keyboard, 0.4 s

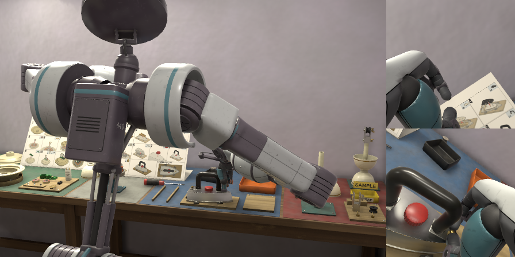R 142 618 1687, 2 100 -2, 27 1 96, 0, tips 23 45 133, 27 73 136, 9 55 78. L -162 334 2026, 11 93 35, -29 37 -88, 5, tips 25 -40 134, 26 -77 136, 9 -54 92. Base. Camera 677, 0 20 98, 100 0 0

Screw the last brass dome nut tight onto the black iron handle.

R> f1 w2 q30 j1 thumb 1 5 0 index 0 -4 -1 middle 0 -1 15 L> x1
